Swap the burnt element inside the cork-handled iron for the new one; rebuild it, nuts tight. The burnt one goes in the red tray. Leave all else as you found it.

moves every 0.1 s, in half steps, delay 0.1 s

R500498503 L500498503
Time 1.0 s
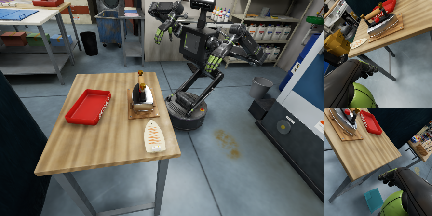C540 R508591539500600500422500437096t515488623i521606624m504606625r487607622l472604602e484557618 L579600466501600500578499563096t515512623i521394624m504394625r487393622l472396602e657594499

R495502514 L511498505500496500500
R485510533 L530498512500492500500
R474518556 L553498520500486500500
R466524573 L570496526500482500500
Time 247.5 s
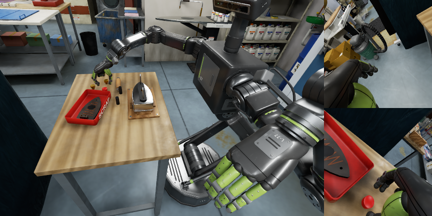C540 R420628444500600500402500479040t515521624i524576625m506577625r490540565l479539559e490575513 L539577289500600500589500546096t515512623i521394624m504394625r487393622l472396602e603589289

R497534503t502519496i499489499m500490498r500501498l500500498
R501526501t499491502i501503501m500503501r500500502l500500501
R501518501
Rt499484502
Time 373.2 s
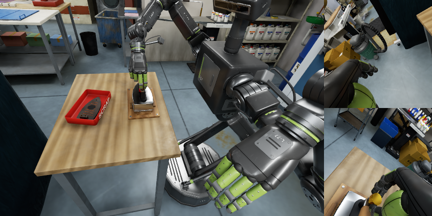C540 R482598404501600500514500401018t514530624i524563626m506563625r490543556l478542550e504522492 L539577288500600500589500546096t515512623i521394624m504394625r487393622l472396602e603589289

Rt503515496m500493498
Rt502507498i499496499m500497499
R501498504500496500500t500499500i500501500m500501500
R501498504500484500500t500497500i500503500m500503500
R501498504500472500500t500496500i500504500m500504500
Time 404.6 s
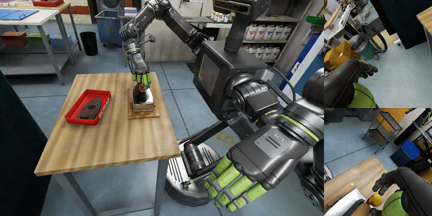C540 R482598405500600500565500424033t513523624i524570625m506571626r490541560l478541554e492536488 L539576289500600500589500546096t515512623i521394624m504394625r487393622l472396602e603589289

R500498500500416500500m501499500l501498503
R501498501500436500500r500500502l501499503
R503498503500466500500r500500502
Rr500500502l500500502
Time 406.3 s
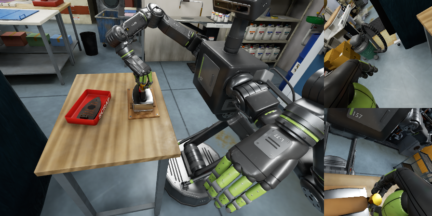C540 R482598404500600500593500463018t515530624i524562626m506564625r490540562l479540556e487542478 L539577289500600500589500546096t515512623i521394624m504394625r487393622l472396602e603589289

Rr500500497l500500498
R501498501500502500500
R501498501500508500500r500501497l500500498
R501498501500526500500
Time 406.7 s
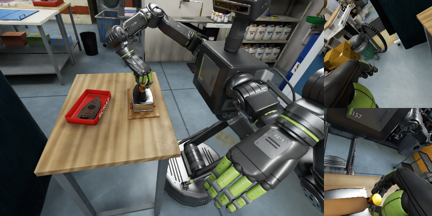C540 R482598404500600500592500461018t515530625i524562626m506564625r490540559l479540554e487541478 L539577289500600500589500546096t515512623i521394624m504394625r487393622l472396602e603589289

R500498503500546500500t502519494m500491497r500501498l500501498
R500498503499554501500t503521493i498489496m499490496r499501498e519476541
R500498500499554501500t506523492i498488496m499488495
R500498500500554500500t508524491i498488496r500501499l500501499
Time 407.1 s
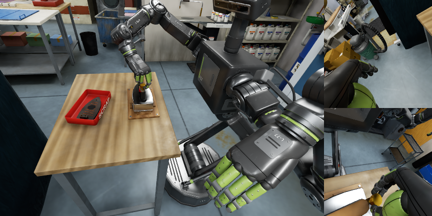C540 R482598405500600500572500430017t510530624i524561625m506564625r490542557l478541552e491537486 L539576289500600500589500546096t515512623i521394624m504394625r487393622l472396602e603589289

R500498500500554500500r500502499
R500498500499556501500t511524491
R499498501499556501500
R499498501500556500500t515524492m500487495
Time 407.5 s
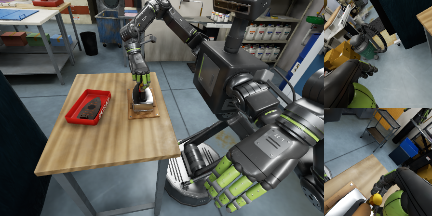C540 R482599404500600500538501408015t507532623i525561625m506563625r490543556l478542551e497531493 L539577289500600500589500546096t515512623i521394624m504394625r487393622l472396602e603589289

R500498503500552500500i496487495m500488495
R501498504499532501500t517523492
R504498504500512500500t517522492i496487495m499491496
Rt518521493i497486495m499493497
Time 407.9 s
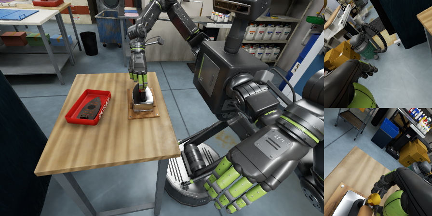C540 R481599404500600500514500401014t508532623i524563626m506560624r490543556l478542551e502525494 L539577288500600500589500546096t515512623i521394624m504394625r487393622l472396602e603589289

R506498506500500500500
Rt517520493i497484495m500497499
hold
Rt512514495i497489496m500498499
Rt504505499i499496499m500499500
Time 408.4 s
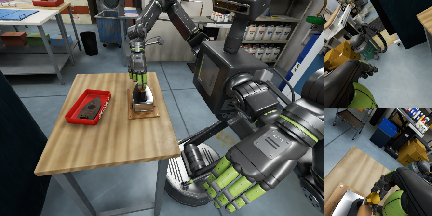C540 R481599404500600499514499401014t509533623i525564626m506559624r490543556l478542551e502525494 L539577288500600500589500546096t515512623i521394624m504394625r487393622l472396602e603589289

Rt500499500i500501500m500501500
Rt500497500i500503500m500503500
Rt501495500i500505500m500505500
Rt504489500i499509499m500512500r500498503l500498504
Rt505491500i499506499m501513500r500496505l500499503
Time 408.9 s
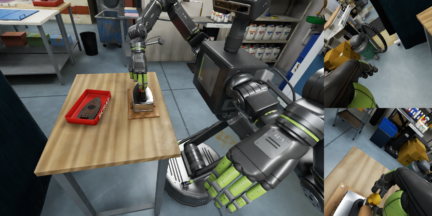C540 R482598405500600500513500401027t510526623i525570626m506566624r490543557l478541552e503525494 L539577289500600500589500546096t515512623i521394624m504394625r487393622l472396602e603589289

Rt504495501m501508501r500499505l501498505
Ri499500500m501501501r500500503l501500503
Rt501500501m500498501r500500502l500500503
Rr500500502l500500502
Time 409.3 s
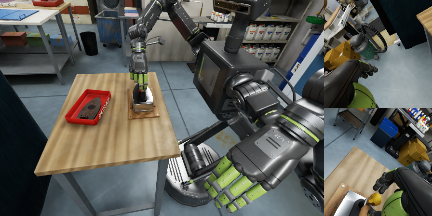C540 R482599405500600500514500401037t514521624i524573625m507573625r490541562l478540557e503525494 L539577289500600500589500546096t515512623i521394624m504394625r487393622l472396602e603589289

Rr500500502
Rr500500502l500500501
R500494503t501495500i500505500m500506500r500500502l500500501
R500472506500494500500t501483500i500517500m500517500r500500502
R500448511500482500500
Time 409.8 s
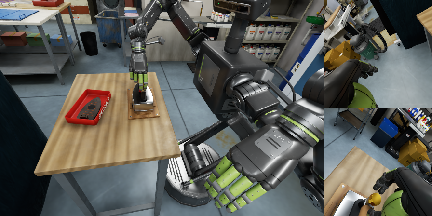C540 R482596405500600500516500401050t515515625i524580626m506580626r490541565l478540559e503525494 L539577289500600500589500546096t515512623i521394624m504394625r487393622l472396602e603589289

R499444527500458500500l501499501
R497454544500434500500
R495466554500420500500e467538499
R494476555501414499500e469532484
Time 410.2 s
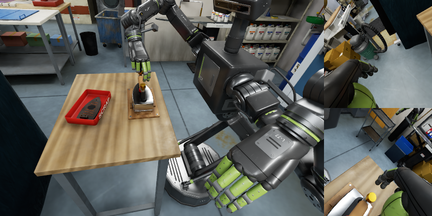C540 R481586413499600500556500417070t515504625i524589625m506589625r490541566l479539560e499531497 L539576289500600500589500546096t515512623i521394624m504394625r487393622l472396602e603589289

R495484554501412499500e470528474
R497488555500410500500e473524471
R497490555500410500500e477518469
R495490557503410500500e483512469
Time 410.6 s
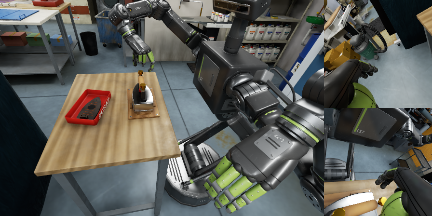C540 R480583424500600499595500469071t515504625i524590625m506589625r490541566l479539560e493536492 L539577288500600500589500546096t515512623i521394624m504394625r487393622l472396602e603589289

R495490557503410500500e487508471
R497492555503412500500e497498477
R497492552501416501500e528450471
R497490552501416501500e556412462
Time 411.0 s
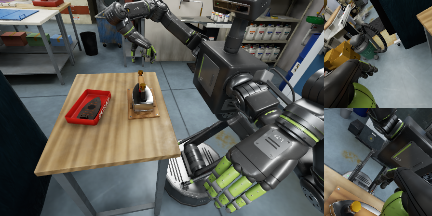C540 R478581436500600499594500533071t515504625i524590625m506589625r490541566l479539560e494533487 L539577289500600500589500546096t515512623i521394624m504394625r487393622l472396602e603589289

R498488554501416501500e565414468
R498490557503414500500e555438489
R497490558503412500500e541462515
R495490559500410500500e530482541
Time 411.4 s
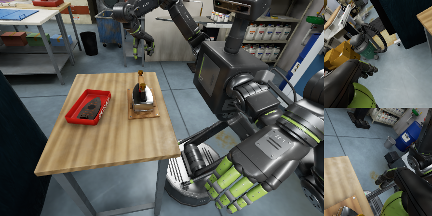C540 R478579447500600500556500583071t515504625i524590625m506589625r490541566l479539560e505519486 L539577288500600500589500546096t515512623i521394624m504394625r487393622l472396602e603589289

R494492558500410500500e528496560
R495490557501412501500e525504572
R497490555501412501500e528512583
R497490555500412500500e531524591
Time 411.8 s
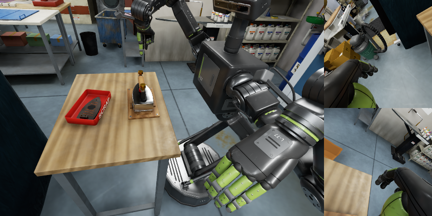C540 R476577459500600500492500600071t515504625i524590625m506589625r490541566l479539560e511520502 L539576289500600500589500546096t515512623i521394624m504394625r487393622l472396602e603589289

R495490551500418500500e533534593
R495490548501424501500e535542590
R496494538501438501500e530540573
R499496527500458500500e521532551
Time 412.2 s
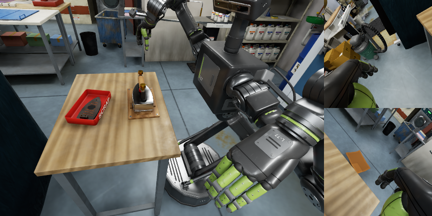C540 R476575469499600500441499580071t515504625i524590625m506589625r490541566l479539560e518529520 L539576289500600500589500546096t515512623i521394624m504394625r487393622l472396602e603589289

R497498514500478500500e512518525
hold
hold
hold
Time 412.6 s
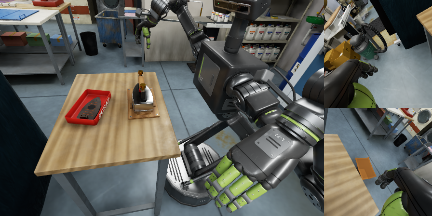C540 R475575471499600500433499574071t515504625i524590625m506589625r490541566l479539560e520531524 L539577289500600500589500546096t515512623i521394624m504394625r487393622l472396602e603589289

hold
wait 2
R499500504
hold
hold
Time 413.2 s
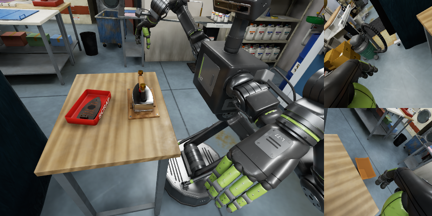C540 R475575471499600500433499574071t515504625i524590625m506589625r490541566l479539560e520531524 L539576289500600500589500546096t515512623i521394624m504394625r487393622l472396602e603589289

R499500501
hold
hold
hold
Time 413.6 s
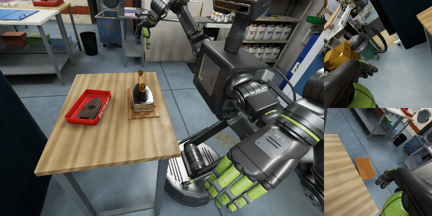C540 R475575471499600500433499574071t515504625i524590625m506589625r490541566l479539560e520531524 L539576289500600500589500546096t515512623i521394624m504394625r487393622l472396602e603589289

hold
hold
hold
hold
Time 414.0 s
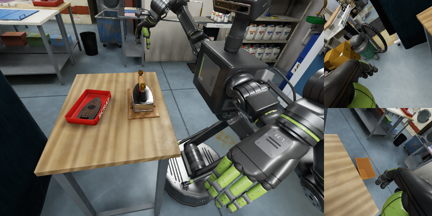C540 R475575471499600500433499574071t515504625i524590625m506589625r490541566l479539560e520531524 L539576289500600500589500546096t515512623i521394624m504394625r487393622l472396602e603589289

done
